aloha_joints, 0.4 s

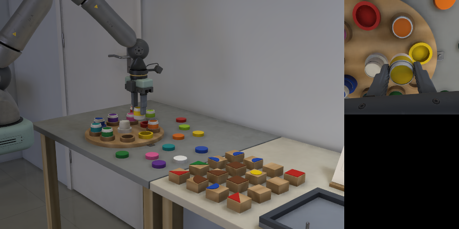R joints 22 30 -8 108 6 43 -33, 473 -233 108, 0 0 -100, 0 -100 0, 39. Torso joints 526. Camera -478 -1511 522, 63 73 -26, 75 -66 0
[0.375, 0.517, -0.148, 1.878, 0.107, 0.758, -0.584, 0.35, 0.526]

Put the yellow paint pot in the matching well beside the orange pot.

[0.454, 0.576, -0.148, 1.820, 0.115, 0.755, -0.664, 0.26, 0.526]
